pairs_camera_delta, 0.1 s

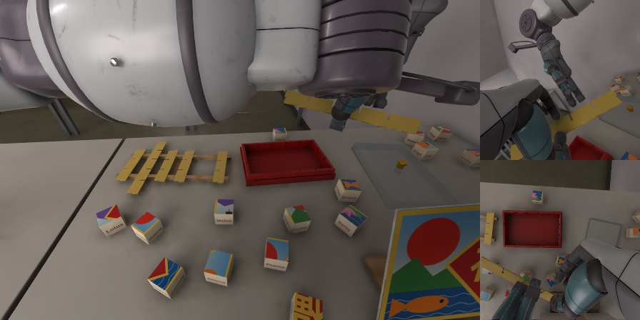R 271 -136 393, -38 90 -23, 24 34 91, 26, tips 22 35 154, 30 81 154, 6 81 155. L 202 -100 398, 20 42 88, -39 86 -32, 14, tips 24 -34 134, 26 -80 135, 9 -56 79. Base. Camera 428, 0 -77 -63

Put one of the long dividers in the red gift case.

R: position x=-7 y=+18 z=-4 rotation rx=+1.4 ry=-1.5 rz=+0.9 grip=-10 thumb thumb_x=+0 thumb_y=+6 thumb_z=+0 index index_x=+0 index_y=-3 index_z=+0 middle middle_x=+0 middle_y=-5 middle_z=+0 | L: position x=+0 y=+0 z=+0 grip=-14 thumb thumb_x=+1 thumb_y=-6 thumb_z=-2 index index_x=+1 index_y=+6 index_z=-2 middle middle_x=+0 middle_y=+1 middle_z=+0 | base forward=+0 left=+0 turn_left=+0.0
